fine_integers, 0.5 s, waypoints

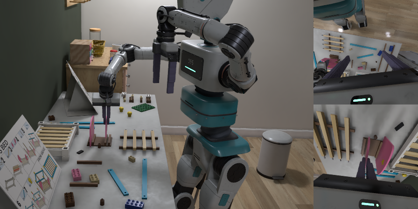R 455 -258 114, -9 -33 -94, 96 -27 0, 5. L 341 152 417, 0 0 -100, 0 100 0, 128. Base. Camera 840 1293 772, -37 -87 -33, -93 37 6
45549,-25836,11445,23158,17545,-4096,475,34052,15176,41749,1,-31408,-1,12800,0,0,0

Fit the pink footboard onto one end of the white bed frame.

54027,-31891,21701,16815,23619,-3523,0,34052,15180,41752,2,-31406,-4,12800,0,4,2
